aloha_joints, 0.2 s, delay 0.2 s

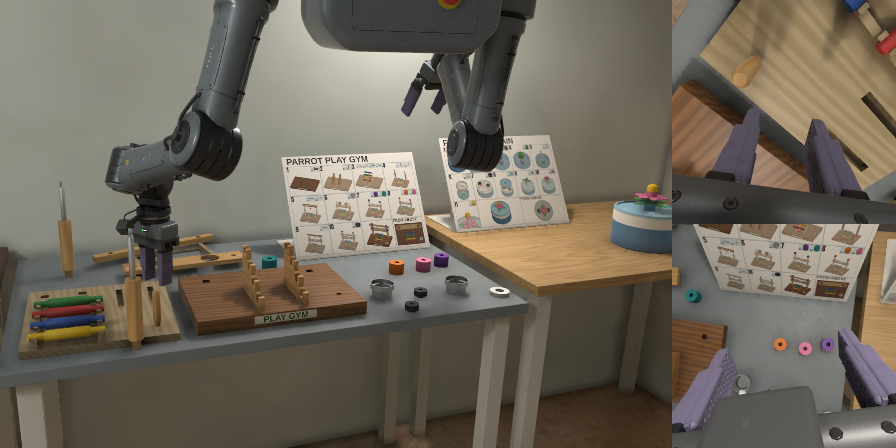R joints -6 -8 6 139 22 -107 -48, 408 -257 435, 47 17 -87, 34 -94 0, 94. L joints -23 14 25 94 -62 -65 -13, 237 414 105, 0 0 -100, 81 59 0, 42. Torso joints 739. Base. Camera -1145 481 615, 91 -30 -28, -31 -95 3
[-0.401, 0.252, 0.432, 1.635, -1.084, -1.132, -0.226, 0.44, -0.103, -0.144, 0.106, 2.431, 0.383, -1.867, -0.844, 1.00, 0.739, 0.000, 0.000, 0.000]

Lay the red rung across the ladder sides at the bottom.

[-0.327, 0.498, 0.383, 1.364, -1.063, -0.904, -0.545, 0.44, -0.103, -0.144, 0.105, 2.431, 0.383, -1.867, -0.843, 1.00, 0.739, 0.000, 0.000, 0.000]
